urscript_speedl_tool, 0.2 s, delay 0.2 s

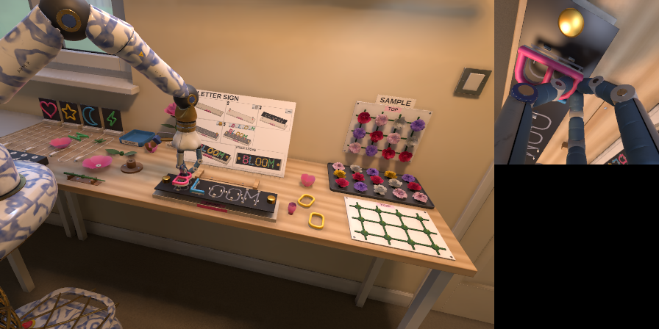R -165 476 791, -1 100 -3, 28 3 96, 5, tips 0 -13 146, 8 4 145, -9 5 145. Base. Camera 550, 4 48 88, 100 -8 0

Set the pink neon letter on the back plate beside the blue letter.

speedl(in_tool([0.000, 0.004, 0.049, 0.03, 0.01, -0.03]), a=5)
rq_move(255)
set_thumb([0.000, 0.000, 0.000])
set_index([0.000, 0.000, 0.000])
set_middle([0.000, 0.000, 0.000])
set_base([0.000, 0.000, 0.00])
